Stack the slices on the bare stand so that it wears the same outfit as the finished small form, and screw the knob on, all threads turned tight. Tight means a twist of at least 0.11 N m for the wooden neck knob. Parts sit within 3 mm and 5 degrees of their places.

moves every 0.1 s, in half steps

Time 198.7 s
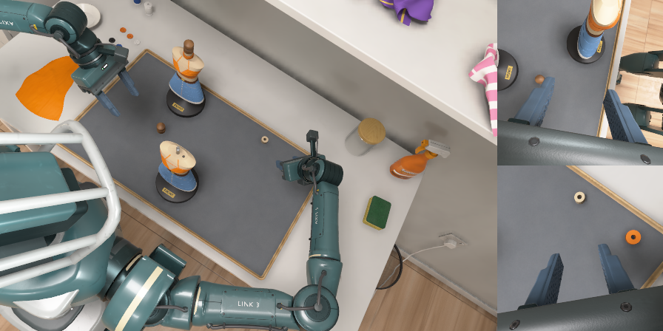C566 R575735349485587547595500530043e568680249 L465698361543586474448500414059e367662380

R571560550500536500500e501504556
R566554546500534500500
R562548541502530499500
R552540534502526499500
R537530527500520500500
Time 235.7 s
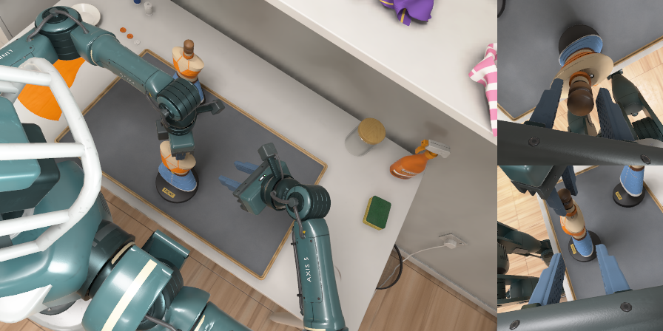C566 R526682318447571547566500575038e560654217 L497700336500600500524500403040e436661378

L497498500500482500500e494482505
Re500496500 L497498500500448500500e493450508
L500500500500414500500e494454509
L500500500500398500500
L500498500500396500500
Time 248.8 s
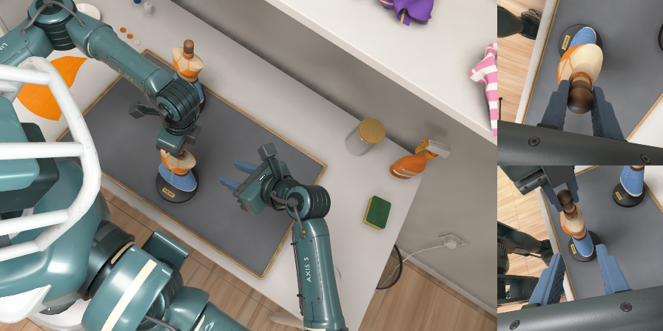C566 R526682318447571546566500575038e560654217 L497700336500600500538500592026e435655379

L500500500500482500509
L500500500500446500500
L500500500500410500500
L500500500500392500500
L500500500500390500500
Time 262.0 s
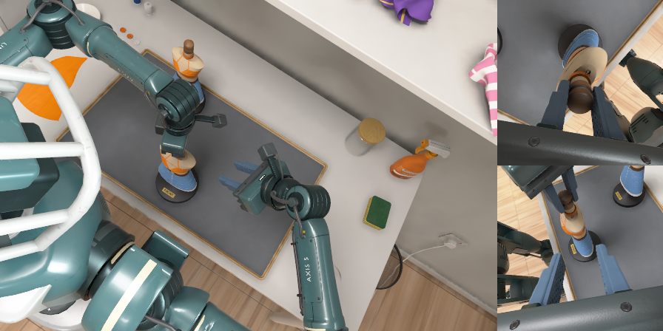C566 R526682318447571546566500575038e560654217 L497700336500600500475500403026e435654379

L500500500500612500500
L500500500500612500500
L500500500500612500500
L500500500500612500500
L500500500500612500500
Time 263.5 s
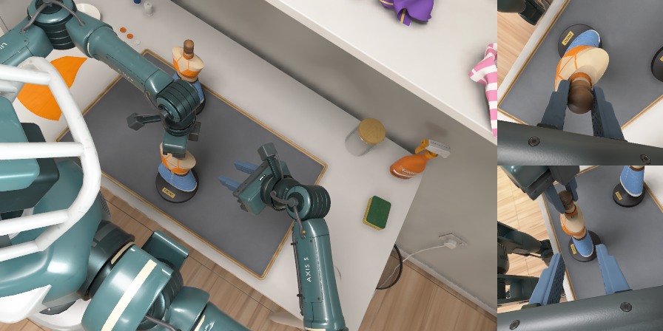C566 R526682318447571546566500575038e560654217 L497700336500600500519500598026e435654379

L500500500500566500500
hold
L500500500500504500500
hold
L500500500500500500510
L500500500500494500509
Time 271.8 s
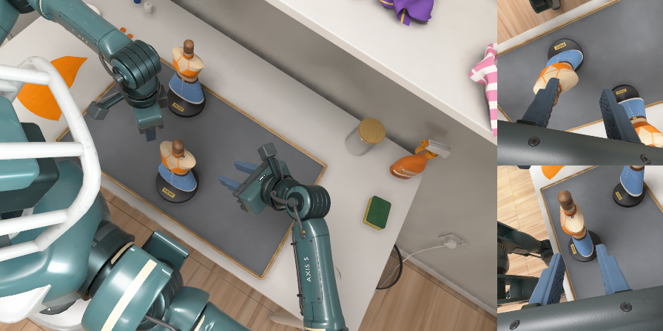C566 R526682318447571546566500575038e560654217 L480682340500600500461500592050e420639385

done
